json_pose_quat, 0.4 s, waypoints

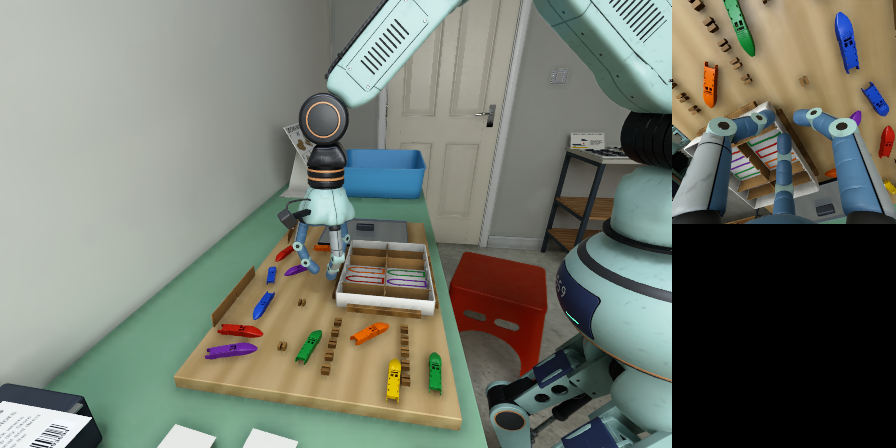R 509 117 892, 1 5 -100, 57 -82 -4, 25, tips 0 -20 147, 18 10 147, -18 11 147. Base. Camera 377 592 1181, 21 -90 -39, -97 -22 -2
{"arm": {"position": [0.509, 0.117, 0.892], "rotation": [0.024, -0.954, -0.299, -0.012], "gripper": 0.025, "thumb": [0.000, -0.020, 0.147], "index": [0.018, 0.010, 0.147], "middle": [-0.018, 0.011, 0.147]}, "base": [0.000, 0.000, 0.000]}

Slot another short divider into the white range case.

{"arm": {"position": [0.608, 0.134, 0.889], "rotation": [0.000, -0.823, -0.568, -0.020], "index": [0.017, 0.010, 0.147], "middle": [-0.017, 0.011, 0.147]}}
